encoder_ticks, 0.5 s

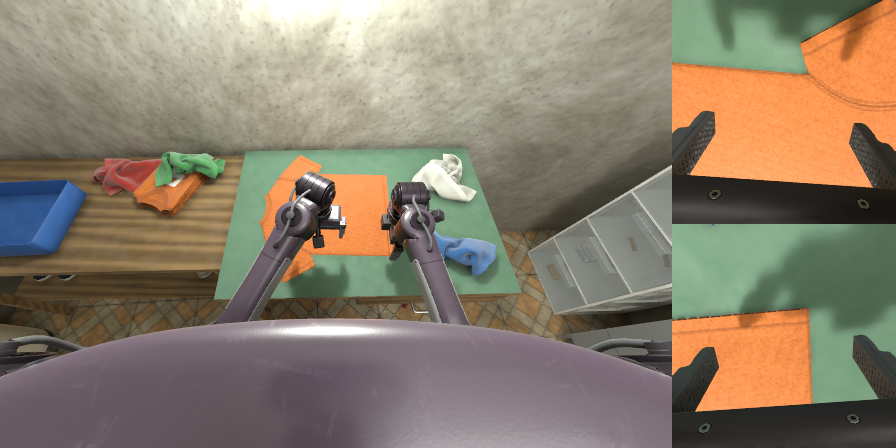R joints 2 1 -12 97 11 -99 -88, 455 -166 71, 0 0 -100, -100 3 0, 110. L joints 7 -1 -28 99 -2 -103 29, 448 47 118, 6 3 -100, 1 100 3, 110. Torso joints 807. Base. Head 0 60. Camera 121 -1 741, 50 0 -87, 0 -100 0
2070,2062,1910,3150,2178,925,1049,110,2126,2038,1731,3174,2029,874,2373,110,807,0,0,2048,2048,2731

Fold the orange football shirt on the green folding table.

2070,2061,1911,3149,2178,926,1049,110,2070,2147,1704,3212,2117,980,2102,110,808,0,0,2048,2048,2731
